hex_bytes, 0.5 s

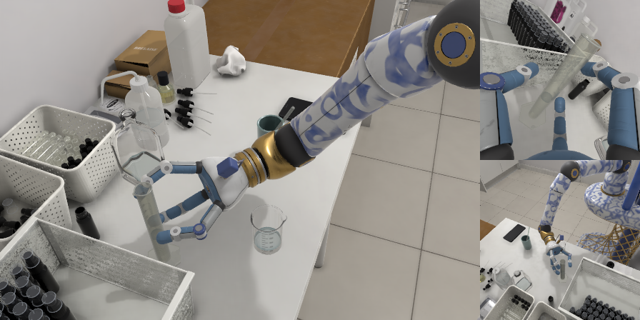R -152 519 406, -88 10 -47, -47 -1 88, 65, tips 0 -41 146, 35 20 147, -35 20 147. Camera 628, -3 71 71, 100 5 0

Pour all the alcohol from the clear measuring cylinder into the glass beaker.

7FC7ED82580080080090E80085E822800800800800800800
